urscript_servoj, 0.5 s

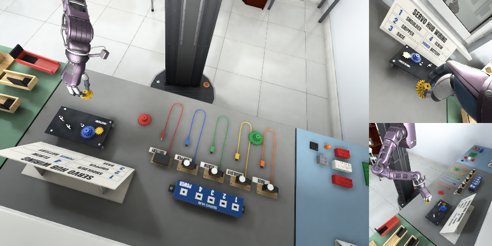R joints -4 59 -9 108 28 -64 53, 433 -393 113, 0 0 -100, 90 -44 0, 12, tips 13 26 104, 20 51 106, 5 51 105, -8 35 51, -18 34 46. Torso joints 709. Base. Camera 818 -86 705, -42 8 -90, -1 100 9
servoj([-0.0637, 1.0265, -0.1556, 1.8770, 0.4830, -1.1098, 0.9197])
rq_move(217)
set_thumb([0.013, 0.026, 0.104])
set_index([0.020, 0.051, 0.106])
set_middle([0.005, 0.051, 0.105])
set_ring([-0.008, 0.035, 0.051])
set_little([-0.018, 0.034, 0.046])
set_torso([0.709])
set_base([0.000, 0.000, 0.0000])

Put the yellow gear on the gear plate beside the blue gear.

servoj([0.4095, 0.8473, -0.3656, 1.4253, 0.5713, -1.0503, 0.5720])
rq_move(255)
set_thumb([0.013, 0.029, 0.103])
set_index([0.020, 0.049, 0.104])
set_middle([0.005, 0.049, 0.104])
set_ring([-0.008, 0.034, 0.052])
set_little([-0.017, 0.033, 0.047])
set_base([0.000, 0.000, -0.0002])
